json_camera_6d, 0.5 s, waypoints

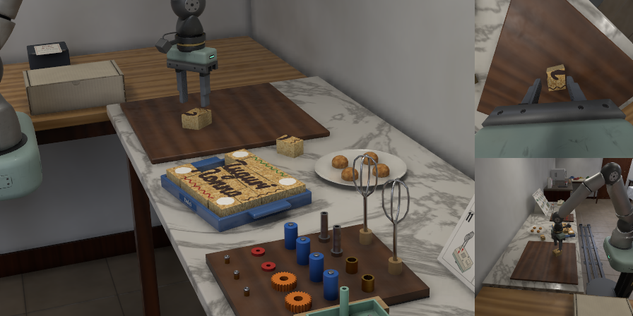R -99 -135 1787, 4 92 38, -82 -19 54, 51. Base. Camera 1441, -5 -92 -38
{"arm": {"position": [-0.099, -0.135, 1.787], "rotation": [-0.567, 0.333, -0.753, -0.823, -0.186, 0.537], "gripper": 0.051}, "base": [0.000, 0.000, 0.000]}

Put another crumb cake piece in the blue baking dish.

{"arm": {"position": [-0.098, -0.137, 1.796], "rotation": [-0.564, 0.333, -0.756, -0.825, -0.189, 0.532], "gripper": 0.051}, "base": [0.000, 0.000, 0.000]}
